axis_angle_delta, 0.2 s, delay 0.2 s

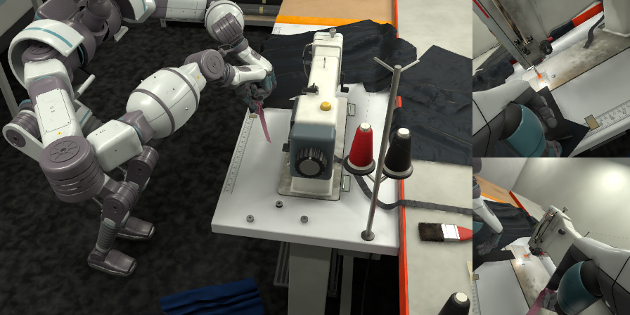R 674 -56 952, 21 15 -97, 69 68 25, 0, tips 21 43 154, 25 64 155, 9 56 79. L 600 194 804, -7 -6 -100, -99 -11 8, 25, tips 21 -35 153, 30 -81 154, 6 -81 155. Base. Camera 1013 -1305 1881, -24 71 -66, 96 28 -5

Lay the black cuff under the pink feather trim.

right position: 1.2 10.3 -0.3; rotation: 0.37 -0.47 -0.80 16.9; thumb: 0.1 1.4 -0.4; index: 0.2 -1.1 -0.4; middle: 0.0 0.0 0.0
left position: 0.5 3.7 3.7; rotation: -0.02 -0.23 -0.97 10.1; gripper: 2.5; thumb: 0.0 0.0 0.0; index: 0.0 0.0 0.1; middle: 0.0 0.0 0.0
base: 0.0 0.0 0.0
